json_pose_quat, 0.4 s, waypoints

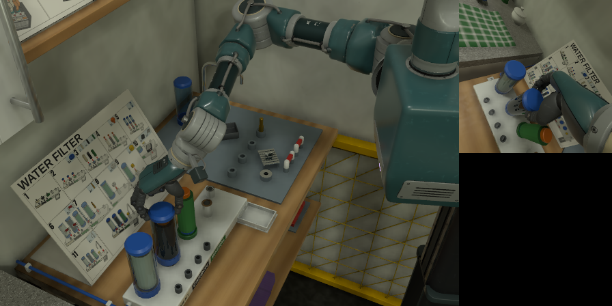R 531 -1 193, -1 0 -100, 97 25 -1, 50, tips 15 14 124, 23 78 126, 7 79 125, -10 43 56, -22 42 51. Base. Camera 283 708 962, 10 -76 -64, -99 -12 -2
{"arm": {"position": [0.531, -0.001, 0.193], "rotation": [0.006, -0.611, -0.792, 0.001], "gripper": 0.050, "thumb": [0.015, 0.014, 0.124], "index": [0.023, 0.078, 0.126], "middle": [0.007, 0.079, 0.125], "ring": [-0.010, 0.043, 0.056], "little": [-0.022, 0.042, 0.051]}, "base": [0.000, 0.000, 0.000]}

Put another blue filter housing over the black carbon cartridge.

{"arm": {"position": [0.530, 0.000, 0.192], "rotation": [0.004, -0.874, -0.486, 0.002], "gripper": 0.035, "thumb": [0.017, 0.036, 0.120], "index": [0.021, 0.063, 0.124], "middle": [0.008, 0.067, 0.122], "little": [-0.021, 0.041, 0.052]}}
